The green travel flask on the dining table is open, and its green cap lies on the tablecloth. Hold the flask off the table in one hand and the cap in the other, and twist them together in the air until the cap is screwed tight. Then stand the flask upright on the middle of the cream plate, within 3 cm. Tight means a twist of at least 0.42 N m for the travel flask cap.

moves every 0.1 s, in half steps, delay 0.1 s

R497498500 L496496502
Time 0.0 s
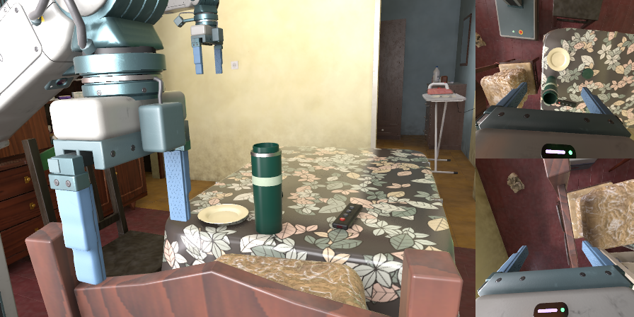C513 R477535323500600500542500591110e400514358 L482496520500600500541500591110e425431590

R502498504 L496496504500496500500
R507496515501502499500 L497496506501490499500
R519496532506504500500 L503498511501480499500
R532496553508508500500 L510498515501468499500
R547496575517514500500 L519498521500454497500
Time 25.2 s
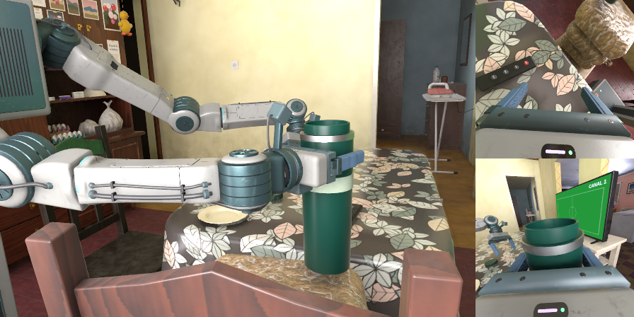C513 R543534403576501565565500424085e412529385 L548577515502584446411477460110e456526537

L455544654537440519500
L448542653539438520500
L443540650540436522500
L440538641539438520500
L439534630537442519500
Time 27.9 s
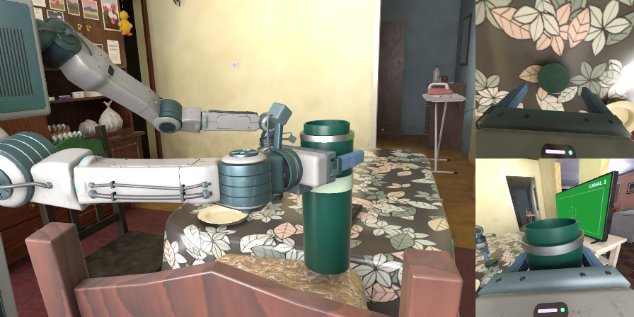C513 R543534403576500564564500424085e412529385 L528596572500600500478500402110e439528559

L504536501
L504548501
L504554501
L500552500
L499546499
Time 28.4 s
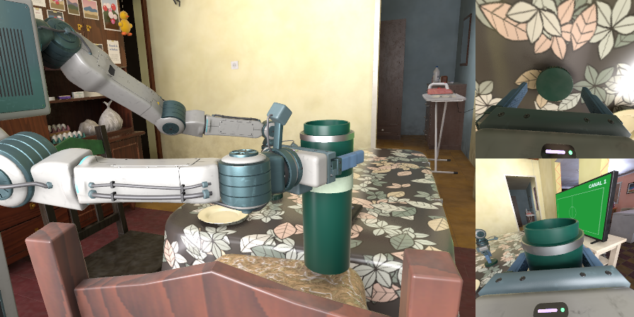C513 R543534403576501564564500424085e412529385 L530605572500600499478499402110e443529553

L496532499
L496518499
L496506499
hold
hold
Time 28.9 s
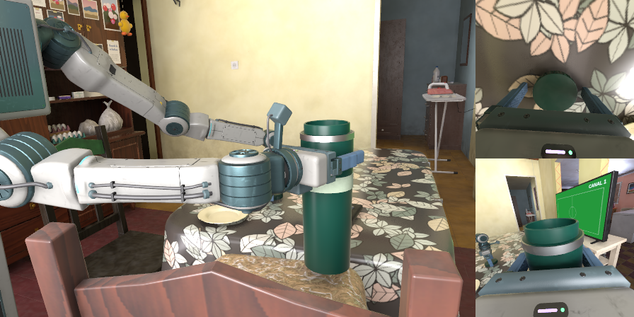C513 R543534403576501564564500424085e412529385 L530612572500600499478499402110e446529548

hold
hold
L496494499500500500460
L496494499500500500460
L496494499500500500460
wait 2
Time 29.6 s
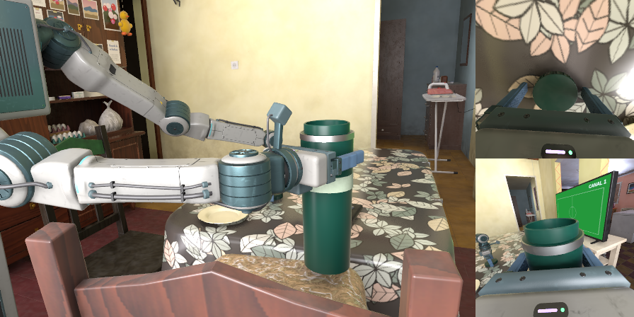C513 R543534403576501564564500424085e412529385 L530612572500600500478499402100e447529548

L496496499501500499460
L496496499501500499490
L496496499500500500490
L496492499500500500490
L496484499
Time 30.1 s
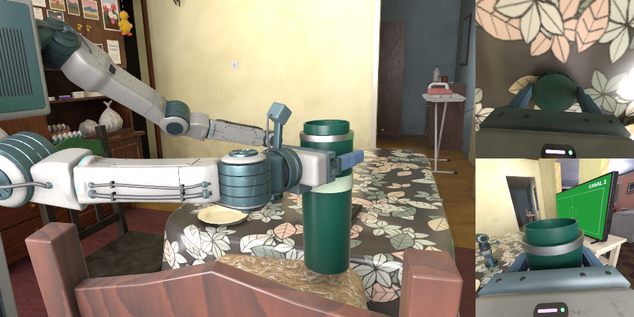C513 R543534403576500564564500424085e412529385 L530612572500600500478500402085e447529548

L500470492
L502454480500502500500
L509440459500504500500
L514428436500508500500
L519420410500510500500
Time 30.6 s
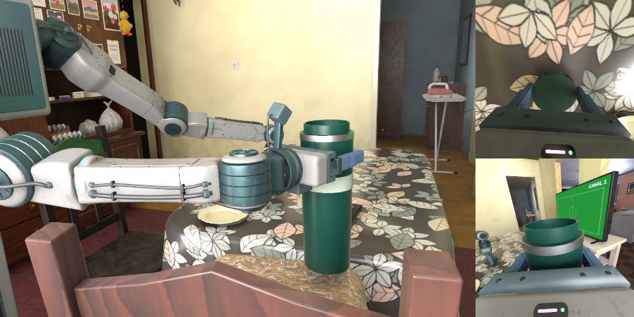C513 R543534403576500565565500424085e412529385 L532605568500600500477500403086e445530550

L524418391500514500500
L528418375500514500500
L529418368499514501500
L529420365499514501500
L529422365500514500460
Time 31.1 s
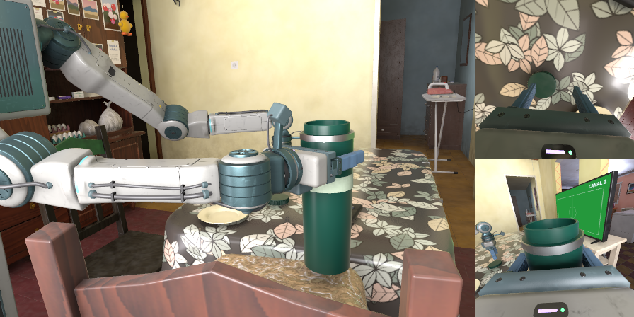C513 R543534403576500564564500424085e412529385 L538589545499600500468500405075e446532545

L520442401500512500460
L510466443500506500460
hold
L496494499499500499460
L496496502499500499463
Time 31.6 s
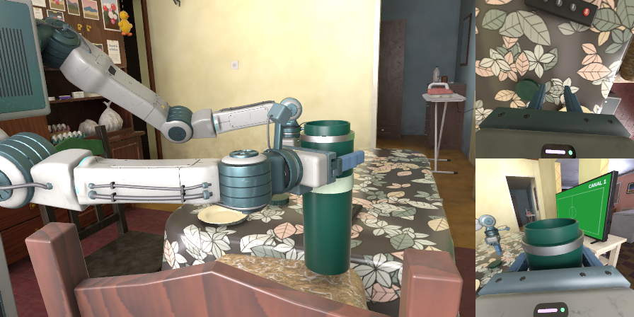C513 R543534403576500564564500424085e412529385 L541581529499600500462500407027e451533535

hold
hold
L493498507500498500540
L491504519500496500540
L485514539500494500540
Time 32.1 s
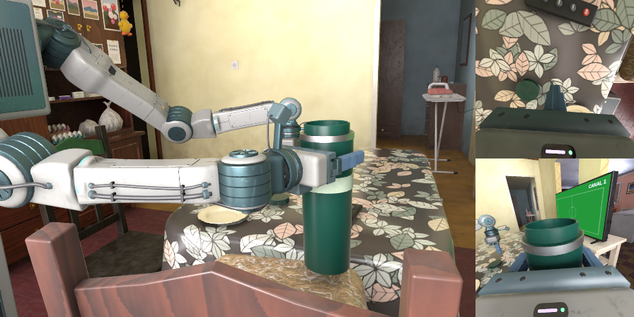C513 R543534403576500564564500424085e412529385 L541581530499600500463500407000e451533535

L482522557500492500540
L475532578500488500540
L471538594501484499540
L468540597500484497540
L470542593501484499528
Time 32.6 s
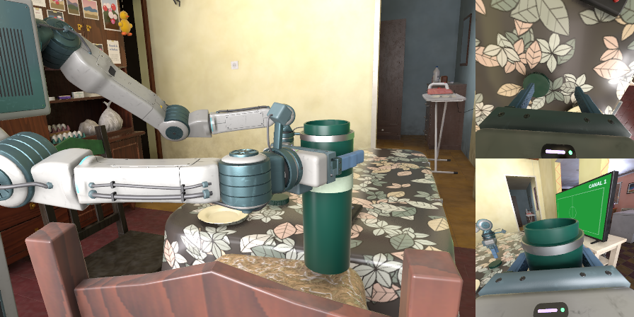C513 R543534403576501565565500424085e412529385 L537588544499600500470500405092e447533543

L473536577501486499500
L479532560500490500500
R496496499 L485522539500494500500
L491514521
L493506507501498499500
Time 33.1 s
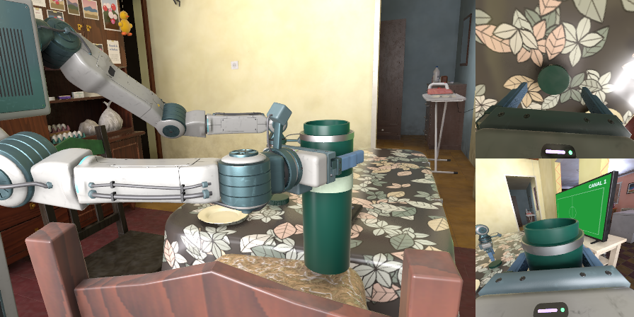C513 R543534403576501564564500424085e412529385 L533596558500600500478500403110e443531550

hold
hold
hold
L497496500
hold
hold
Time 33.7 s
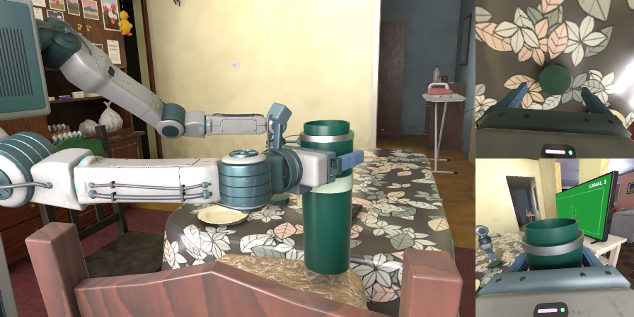C513 R543534403576500564564500424085e412529385 L533597559500600500478500402110e443532551

hold
L496500499
L496508499
L496522499
L497534500
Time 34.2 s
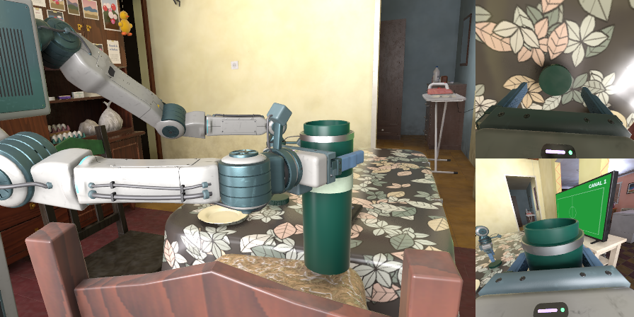C513 R543534403576500564564500424085e412529385 L533598559500600500478500402110e443532550

L497546500
L497552500
L496550499
L496542499
L497528500
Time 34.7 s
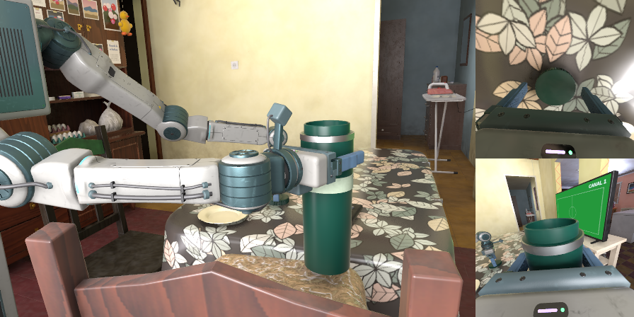C513 R543534403576501564564500424085e412529385 L533609559500600500478500402110e445533546

L496516499
hold
L494500500
hold
hold
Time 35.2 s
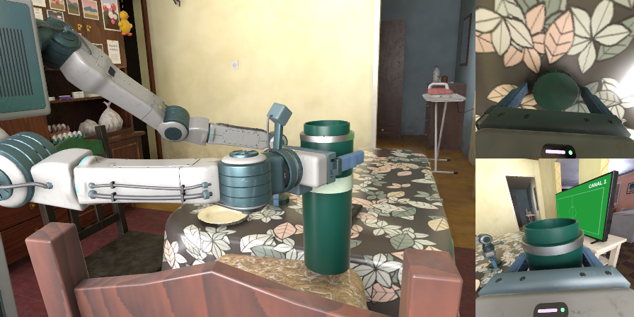C513 R543534403576500564564500424085e412529385 L533612559500600500478500402110e446533543

hold
L496494499500500500460
L496494499500500500460
L496494499500500500460
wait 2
L496494499500500500460
L496494499500500500490
L496494499499500499490
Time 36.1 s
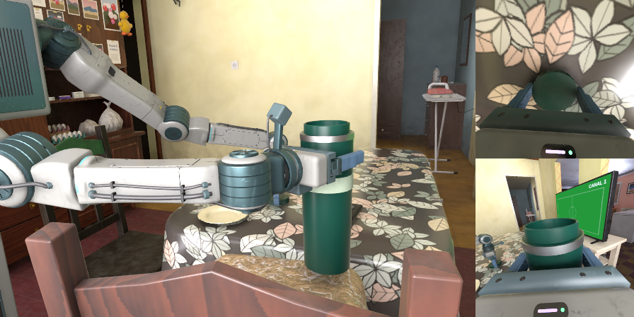C513 R543534403576501564564500424085e412529385 L533612559500600500478500402085e446533543

L499490499499500499490
L499484499
L500470492
L502454480500502500500
L508438460500506500500
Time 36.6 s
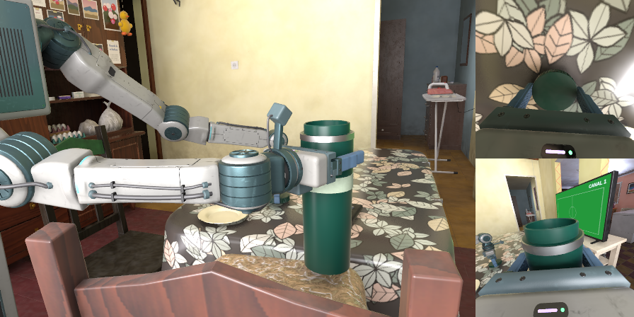C513 R543534403576501564564500424085e412529385 L534610558500600500478500402085e446533544

L513424437500508500500
L518414415500510500500
L522408393500512500500
L526408381500514500500
L527410373500516500500
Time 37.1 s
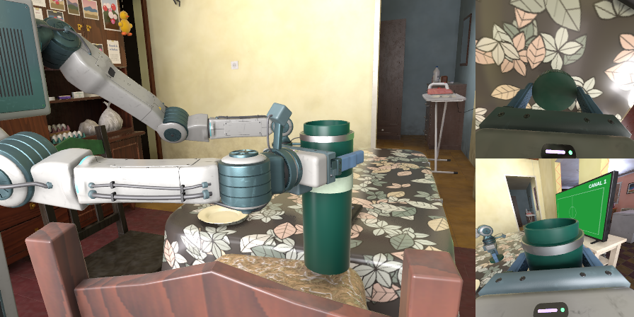C513 R543534403576500564564500424085e412529385 L538594543500600500472500404085e446534543

L527412368500516500500
L525414366500516500500
L527414365500516500500
L524414365500516500500
L522414364500516500500
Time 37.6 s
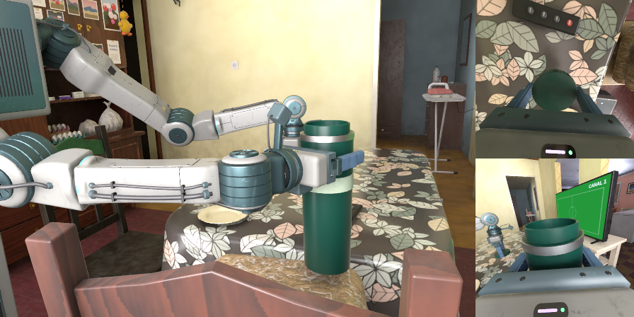C513 R543534403576501564564500424085e412529385 L544577515500600500461500408085e453534528

L519412364500516500500
L518410365500516500500
L517408367500516500500
L513408368500516500500
L510404368500516500500
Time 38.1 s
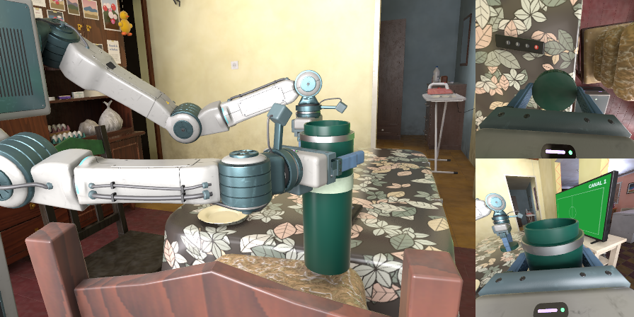C513 R543534403576500564564500424085e412529385 L549559487500600500450500413085e462529507

L507402368500516500500
L505400370499514499500
L501400371499514499500
L498400371499516499500
L494402370500516500500
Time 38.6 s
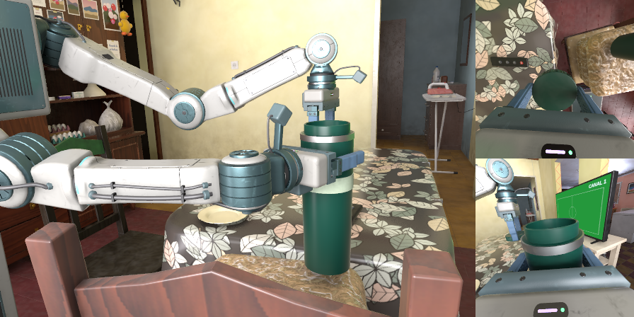C513 R543534403576500564564500424085e412529385 L551540460500600500441500419085e468517486

L493404369500516500500
L487408366500516500500
L481414366499516499500
L474426368500514497500
L469438373500512497500
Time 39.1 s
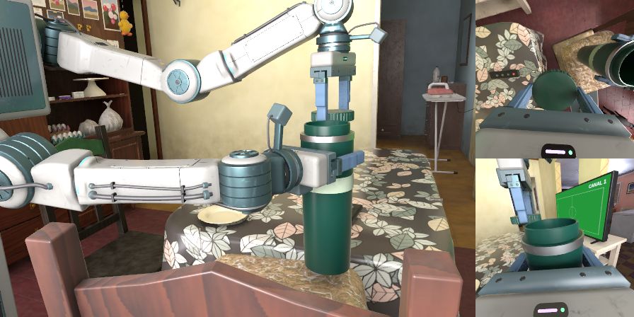C513 R543534403576500564564500424085e412529386 L550522432500600500432499427085e470499466

L462454381501510499500
L455468388
L455484399
L458494413
L463500432
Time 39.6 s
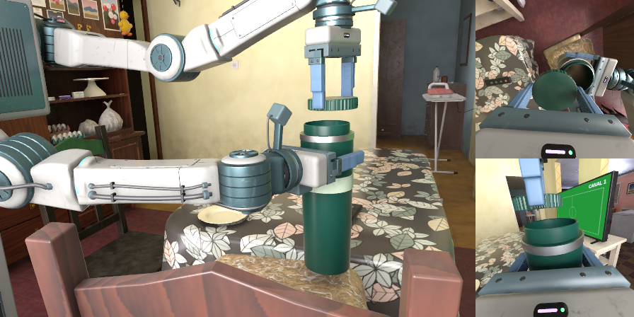C513 R543534403576500564564500424085e412529386 L543515408500600500428500430085e466487451

L469504451
L479504469
L485502483
L490500493
hold
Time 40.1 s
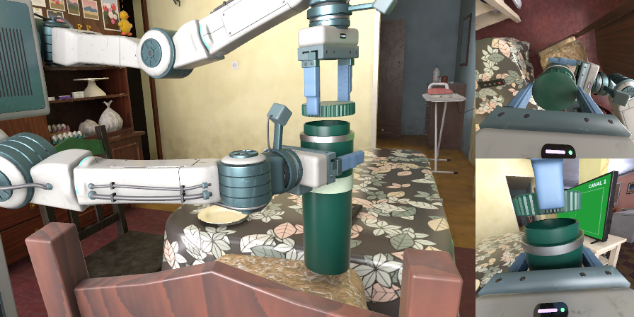C513 R543534403576500564564500424085e412529386 L538516399500600500428500430085e463485446

hold
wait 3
L493496504
L492496506
hold
L493498504
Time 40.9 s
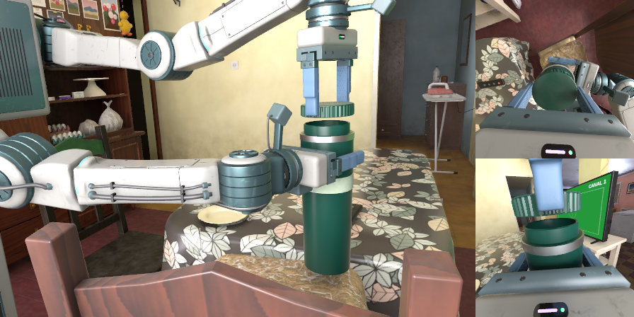C513 R543534403576500564564500424085e412529386 L538516399500600500428500430085e463486445

L494498503
hold
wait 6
L493502496
L491506492497500500500
L491506492
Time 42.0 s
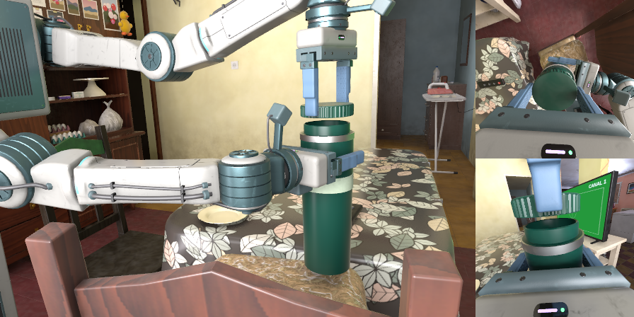C513 R543534403576500564564500424085e412529386 L538516399500600500428500430085e463486445

hold
hold
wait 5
L494498503
L494502503
L494506503
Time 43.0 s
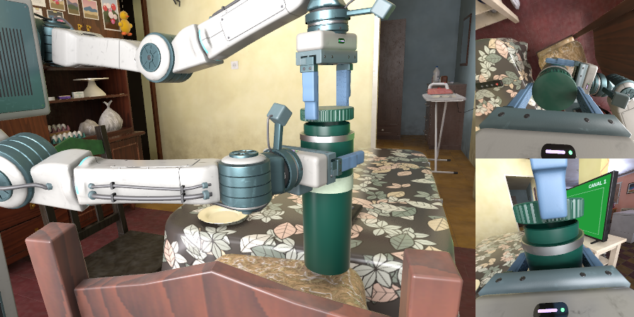C513 R543534403576500564564500424085e412529386 L538518398500600499428499430085e463487445

L494508500
L494508500
L494508500
L494510503
L494510503
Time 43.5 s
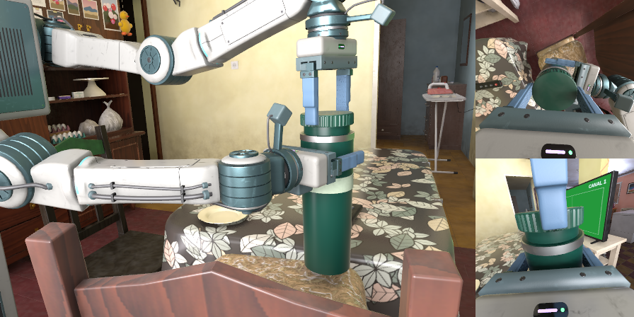C513 R543534403576500564564500424085e412529386 L538520398500600499428499430085e463488445

L494510503
L494510500
L494512500
L494510500
R494494500 L493496502
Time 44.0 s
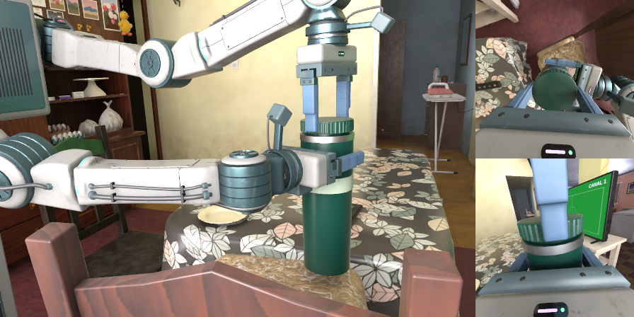C513 R543535403576501564564500424085e412529385 L538523398500600499428499430085e462489445

hold
L494494503
hold
hold
hold
